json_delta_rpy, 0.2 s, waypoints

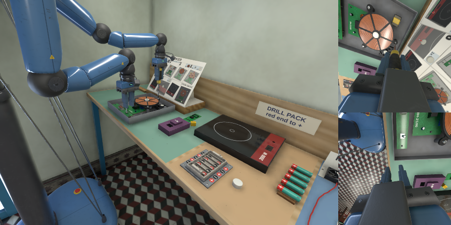R 350 -138 972, 0 0 -100, 99 15 0, 24. L 642 0 1044, 0 0 -100, 98 22 -1, 30. Base. Camera -3 -820 1295, 61 66 -43, 76 -65 7

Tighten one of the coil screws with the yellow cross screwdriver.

{"right": {"position": {"x": 0.0, "y": -0.4, "z": -0.1}, "rotation": {"roll": 0.3, "pitch": 0.3, "yaw": 0.0}}, "left": {"position": {"x": 0.0, "y": 0.0, "z": -2.0}, "rotation": {"roll": 0.2, "pitch": -0.2, "yaw": 10.3}, "grip": 0.00}, "base": {"forward": -0.3, "left": -0.3, "turn_left": 0.0}}
